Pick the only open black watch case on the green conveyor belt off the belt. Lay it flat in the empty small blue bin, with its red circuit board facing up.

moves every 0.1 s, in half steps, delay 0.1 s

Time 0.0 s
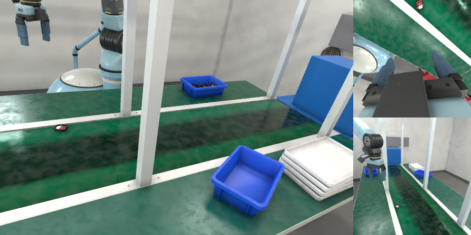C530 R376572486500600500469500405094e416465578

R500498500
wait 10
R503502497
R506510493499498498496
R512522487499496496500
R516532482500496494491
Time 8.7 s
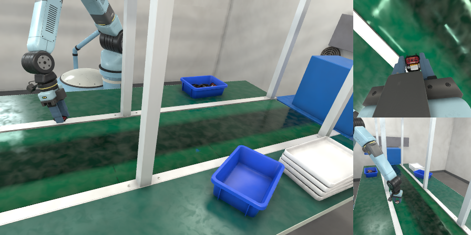C530 R406636460531595497491500400037e395492529

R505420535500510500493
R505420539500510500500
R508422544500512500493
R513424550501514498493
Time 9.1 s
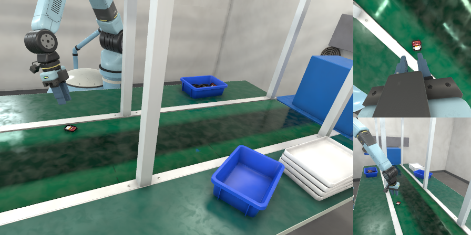C530 R407619466530595494484499401024e401480543

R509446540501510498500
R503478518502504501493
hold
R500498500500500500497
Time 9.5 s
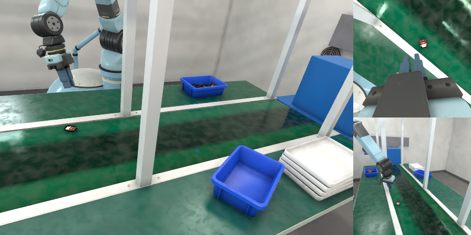C530 R409608474530595492477499403010e407473555

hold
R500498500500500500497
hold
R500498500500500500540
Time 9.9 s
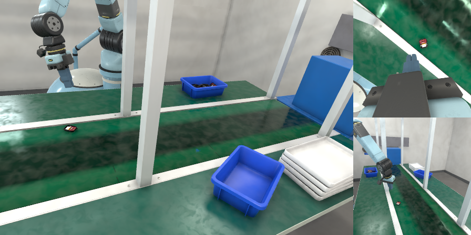C530 R409608474530595492477500403000e407473555

R500502500500500500540
R501506498499500502540
R502516492501498504540
R501526488502498507536
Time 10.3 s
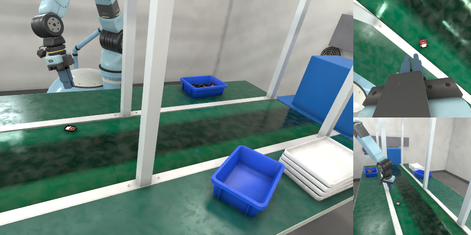C530 R409609474529595492477499403014e407474554

R500536485502498509500
R503540484501498511500
R501546482503498511500
R502548480502496513500
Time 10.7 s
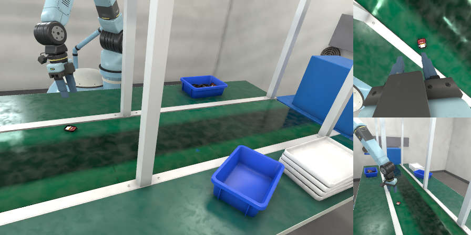C530 R410617471523597494478499402049e408477547

R502550478502496513500
R506550479502496513500
R504550480502498513500
R506550481500498513500
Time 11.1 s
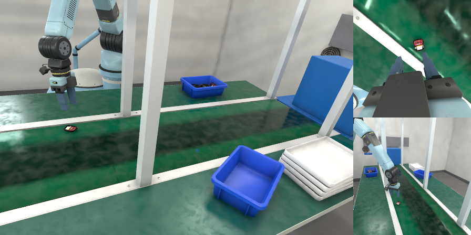C530 R411628466514599497481500402050e411483536

R504548480500496513500
R503544482502496513500
R503536484503498511500
R502530486502498509500
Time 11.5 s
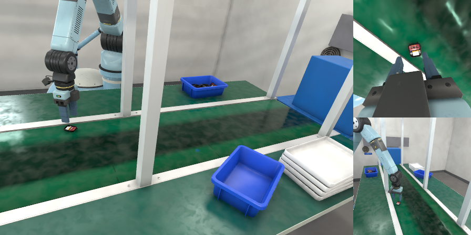C530 R411639462505600499484500401050e417489526

R500520492
R503512497499500502500
R500504500499500502500
hold
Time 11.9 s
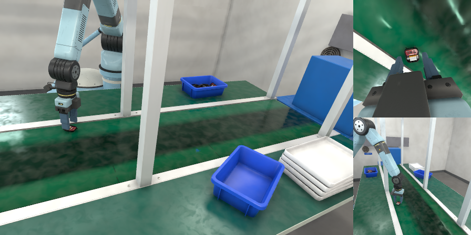C530 R412644460501600500485500401050e420493521

hold
R498500499500500500495
R498502499
R498506501
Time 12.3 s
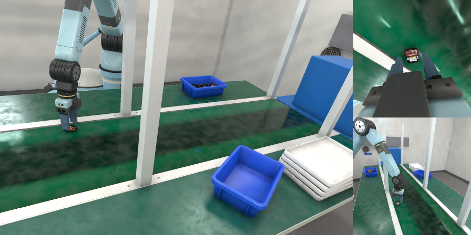C530 R412645460500600500485500401046e421493521

R498508501
R498512501500502500500
R495512503
R495512503
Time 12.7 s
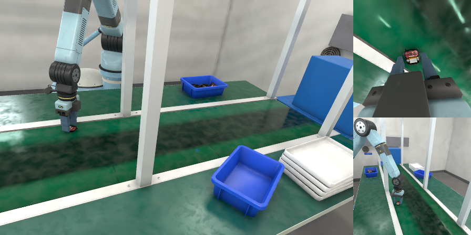C530 R412648460500600500484500401045e420495519

R496510501
R498508499
R498504499
hold
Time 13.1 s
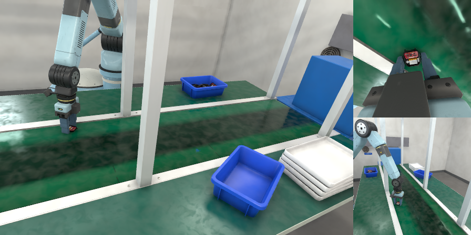C530 R411650460500600500484500401045e420496518

R499500502500500500495
hold
hold
R500500500500500500495
hold
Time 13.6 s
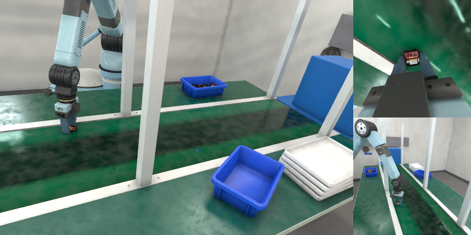C530 R411650460500600500484500401040e420496518

R501500498500500500495
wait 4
R500498500
R500494500
R498490499
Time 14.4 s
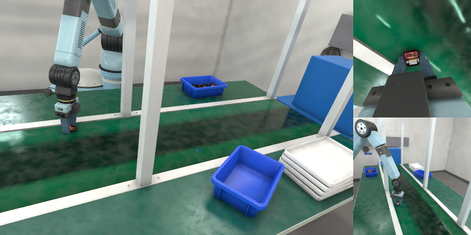C530 R411650460500600500484500401037e420496518

R498486499
R499484502
R499486502
R500488500
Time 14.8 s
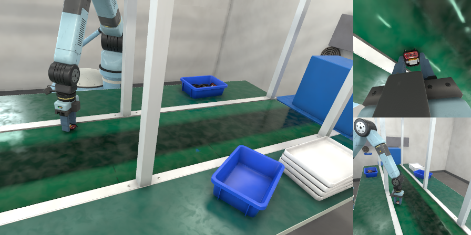C530 R411648460500600500484500401037e420495519

R500490500
hold
hold
hold
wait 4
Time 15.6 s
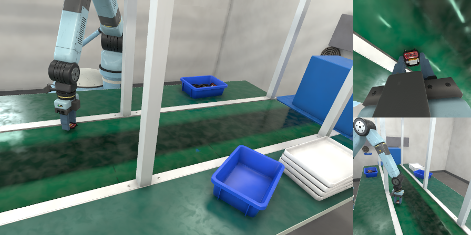C530 R411646460500600500484500401037e420494520

hold
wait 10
R499494502
R499488504
R500476508500502500500
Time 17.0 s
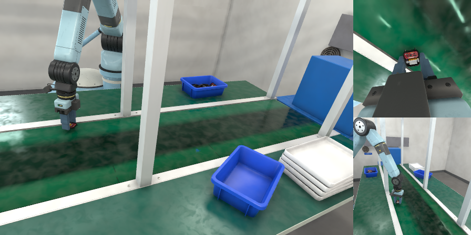C530 R411646460500600500484500401037e420494520

R503468511501502498500
R504458516501502498500
R501452517501504498500
R502444521499506498500
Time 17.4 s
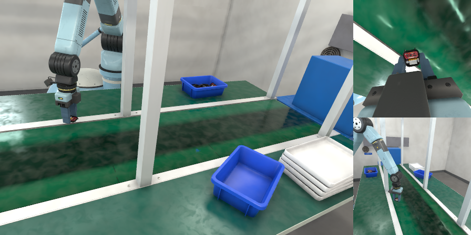C530 R411639463501600500482500402037e420490525

R502440528499506498500
R503434532501508496500
R505432535501510496500
R505432541499510496500
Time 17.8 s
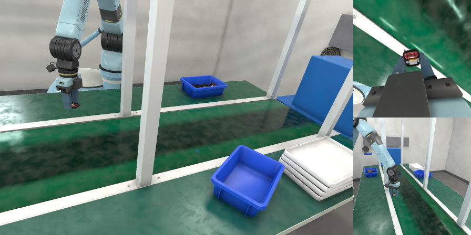C530 R412625469503600499477500403037e421481537

R508434546499512496500
R510436551501514496500
R512438553501514496500
R511440555499516498500
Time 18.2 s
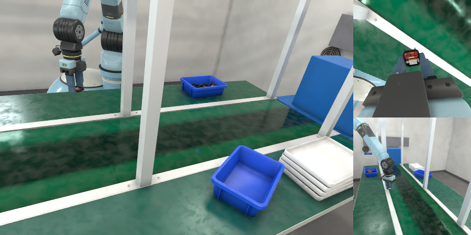C530 R414611480506600498467500405037e422472553

R512442560499518496500
R513442562499518496500
R513444564499518496500
R515446565499516496500
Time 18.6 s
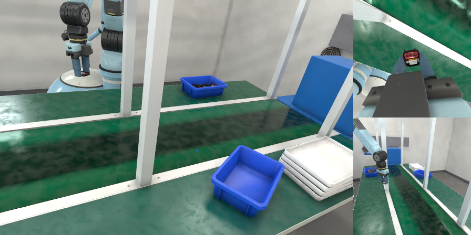C530 R417599493508600496455500411037e424465573

R515450565499516496500
R516452565499516498500
R516456565499516498500
R516456565499516496500
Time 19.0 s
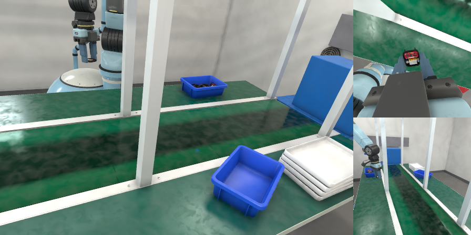C530 R421589507510599493444500417037e426462595

R517456563499516496500
R518458559499514498500
R516462553499514498500
R514468546499512498500
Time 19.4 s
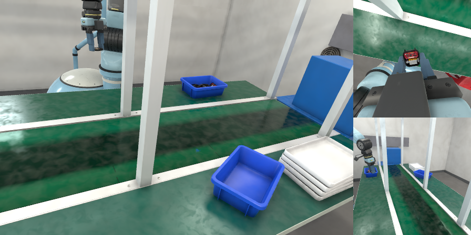C530 R424580520511599490435500424037e427462617

R512470539499510498500
R509474534499508498500
R506480529499506498500e511510547
R505486518500506500500
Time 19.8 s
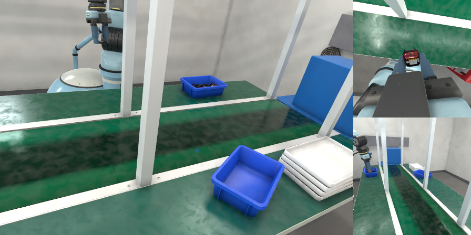C530 R427574529512599488430500429037e428465633

R503490511500504500500
hold
hold
hold
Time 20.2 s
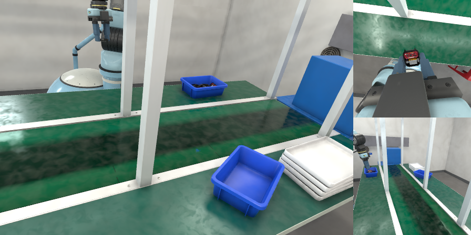C530 R427573531512598487428500431037e430466638

R500498500
hold
R502498501
R504498499
R510498501
R515498500e489500501
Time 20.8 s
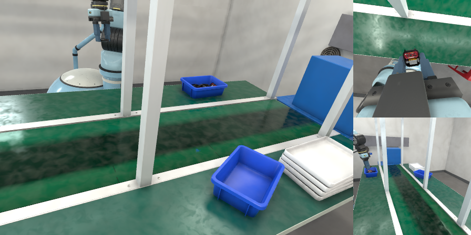C530 R428573531512599488428500431037e430466637

R520496502e485500500
R525496501502500501500e485500500
R530498503e484500499
R534498504502502501500e479500500
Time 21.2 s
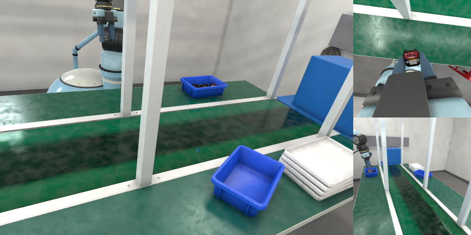C530 R433573531511599488428500431037e427466638

R540498507e479500502
R543498508e477500502
R545498509e475500499
R547496511500502500500e473500499
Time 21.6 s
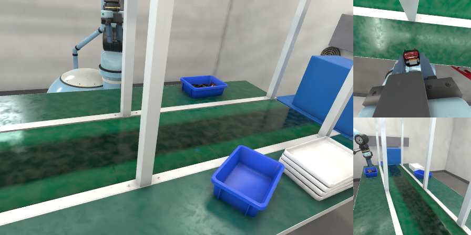C530 R442573532511599489427500431037e423466638

R548496514e472500496
R549496516e471500494
R551498517e471500494
R550496521500502500500e471500492
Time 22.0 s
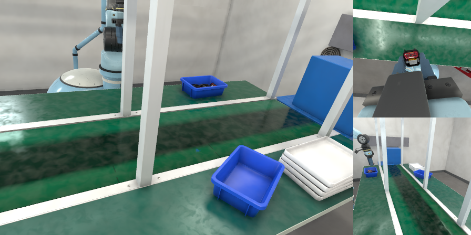C530 R453573535510599489427500432037e417467637

R548496522e471500492
R547496524e472500490
R545498524499500498500e474500490
R543496525499502498500e474502488
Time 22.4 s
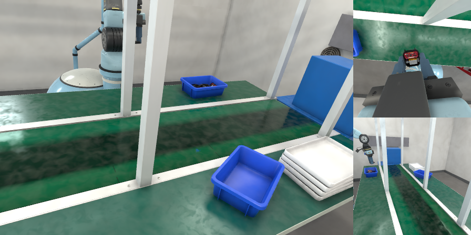C530 R464572540510599488426499433037e411467636

R538496526e476500489
R535496525e479500488
R531498523501500498500e481500488
R529498523e482500489
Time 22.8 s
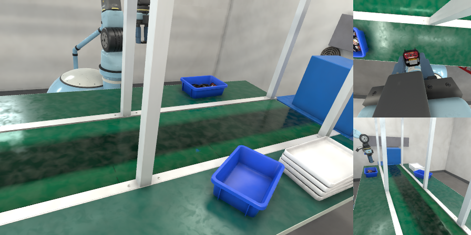C530 R472572545510599487425499434037e406467633

R525496522501502498500e484500489
R520496518e486500492
R515498513e490500493
R512498510498500499500e493500494
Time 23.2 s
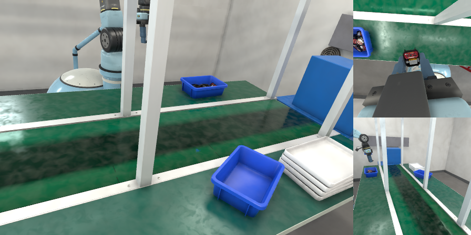C530 R477572550511599487425500434037e402467631

R508498509e495500496
hold
hold
hold
R501498496501500498500
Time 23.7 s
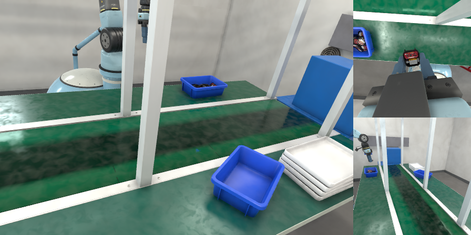C530 R479572551511598487425500434037e401467630

R507500492
R513500485
R519502478
R525506470
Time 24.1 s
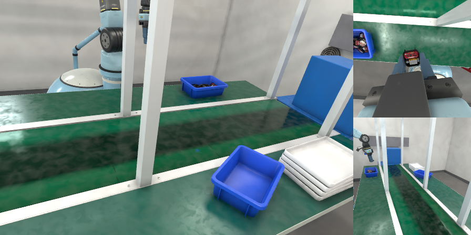C530 R481572548512598487425500434037e403466628

R533510464
R540514455
R544514448
R550516444
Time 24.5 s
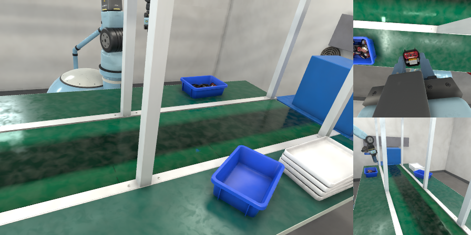C530 R488575540512598487425500434037e412463619

R552516442
R553520438
R555522439
R558520438
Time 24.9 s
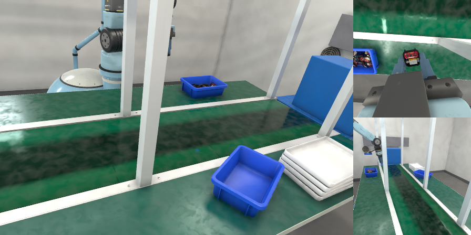C530 R500580527512599487425500434037e427462604

R560518436
R561520434
R563522433
R561522432
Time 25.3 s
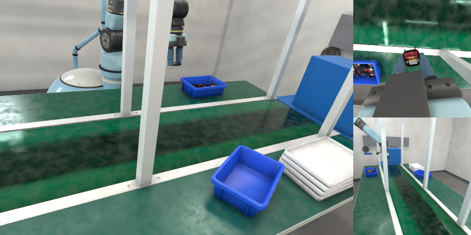C530 R513585512512599487425500434037e442463589

R559522434
R555522433
R556524431
R554528430
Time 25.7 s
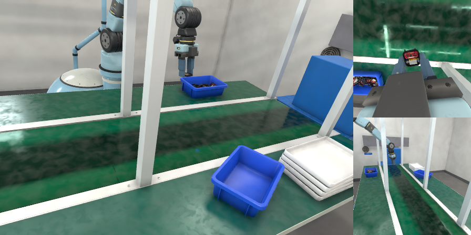C530 R526590497512599487425500434037e456468574

R554530430
R552530430
R550528429
R547524430
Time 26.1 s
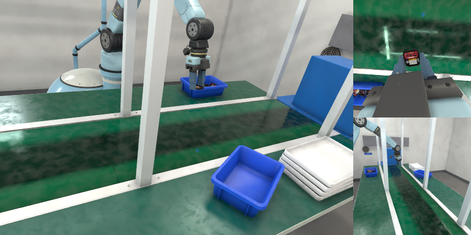C530 R538598482512599487425500434037e469477561

R549524431
R552526430
R552526428
R548526428
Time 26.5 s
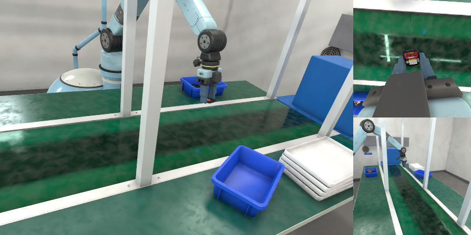C530 R549604466512599487425500434037e479487548

R548528428
R548526427
R548526427
R546524428
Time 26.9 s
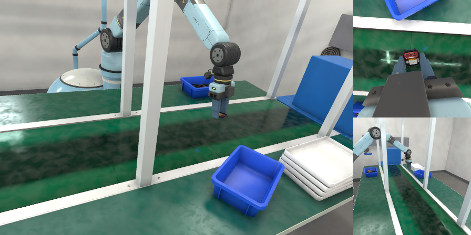C530 R560610450512599487425500434037e488501536

R547524430
R546524434
R546524436
R540522441
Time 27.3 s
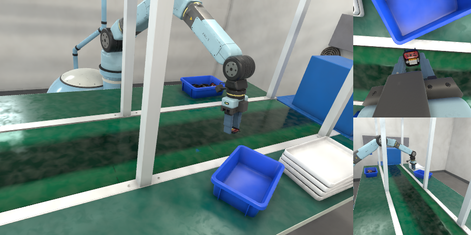C530 R570616435512599487425500434037e496518525

R535518444
R531516451
R529516458
R524512467
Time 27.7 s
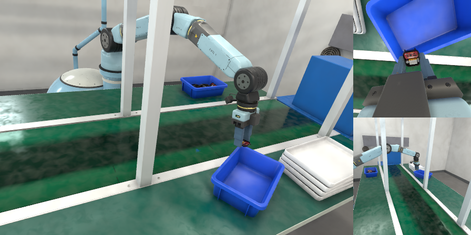C530 R578621424512598487425500434037e502537516

R519508472
R512504481
R507502490
R504498495
